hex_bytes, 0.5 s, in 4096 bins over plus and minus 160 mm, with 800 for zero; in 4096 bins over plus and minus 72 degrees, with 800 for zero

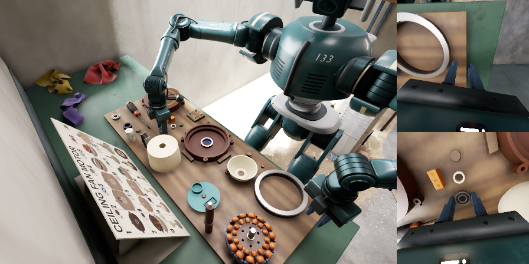R -156 632 653, 0 100 0, 50 0 -87, 38. L 311 586 256, -1 100 -1, 43 0 -90, 26. Base. Camera 1485, -1 71 71, 100 1 0

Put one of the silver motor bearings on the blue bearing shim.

8638866DB800800800B99800800800800800800C3F800800800
